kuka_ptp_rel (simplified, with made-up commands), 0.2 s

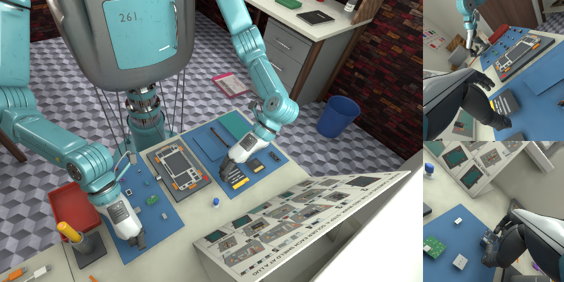R joints 24 30 -28 93 17 -61 29, 527 -260 30, 0 0 -100, 100 0 0, 17, tips 17 24 106, 17 68 108, 6 43 69. L joints 47 11 -38 62 63 -73 -64, 524 65 51, 1 0 -100, -9 100 0, 81, tips 15 1 124, 21 -94 125, 4 -94 125. Torso joints 319. Base. Camera 761 -257 641, -47 42 -77, 58 81 9

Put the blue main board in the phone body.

R: PTP_REL {A1 -0.64, A2 -1.32, A3 -0.65, A4 2.89, A5 -2.33, A6 -2.67, A7 1.83}
R: GRIP(14.1)
